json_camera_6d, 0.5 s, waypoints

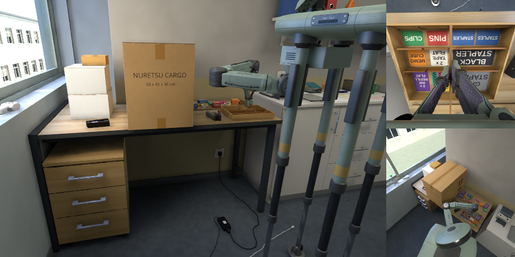R 366 -164 1589, -2 95 31, -97 5 -23, 3. Base. Camera 1194, 2 -94 -33
{"arm": {"position": [0.366, -0.164, 1.589], "rotation": [0.236, 0.306, -0.922, -0.972, 0.052, -0.231], "gripper": 0.003}, "base": [0.000, 0.000, 0.000]}

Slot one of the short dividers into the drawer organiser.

{"arm": {"position": [0.370, -0.151, 1.583], "rotation": [0.236, 0.301, -0.924, -0.972, 0.055, -0.230], "gripper": 0.000}, "base": [0.000, 0.000, 0.000]}
